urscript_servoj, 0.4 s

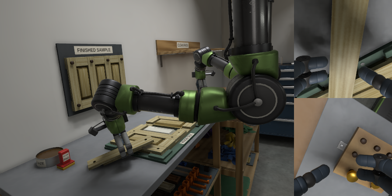R joints 31 -8 120 -17 -76 -155, 390 -441 92, 0 0 -100, -55 84 0, 37, tips 0 -27 129, 12 26 130, -12 26 130. L joints 16 -10 108 44 -76 129, 438 211 22, -1 -24 -97, 80 -58 13, 43, tips 0 31 129, 12 -29 130, -12 -29 131. Torso joints 716. Base. Camera 3 678 320, 56 -81 -19, -83 -55 -9
servoj([0.5375, -0.1435, 2.1018, -0.2931, -1.3249, -2.7128]) # right
rq_move(181) # right
set_thumb([0.000, -0.027, 0.129]) # right
set_index([0.012, 0.026, 0.130]) # right
set_middle([-0.012, 0.026, 0.130]) # right
servoj([0.2756, -0.1813, 1.8836, 0.7713, -1.3211, 2.2488]) # left
rq_move(168) # left
set_thumb([0.000, 0.031, 0.129]) # left
set_index([0.012, -0.029, 0.130]) # left
set_middle([-0.012, -0.029, 0.131]) # left
set_torso([0.716])
set_base([0.000, 0.000, 0.0000])

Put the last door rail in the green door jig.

rq_move(180) # right
servoj([0.2742, -0.1802, 1.8865, 0.7700, -1.3216, 2.2525]) # left
rq_move(217) # left
set_thumb([0.000, 0.019, 0.129]) # left
set_index([0.012, -0.017, 0.130]) # left
set_middle([-0.012, -0.017, 0.131]) # left
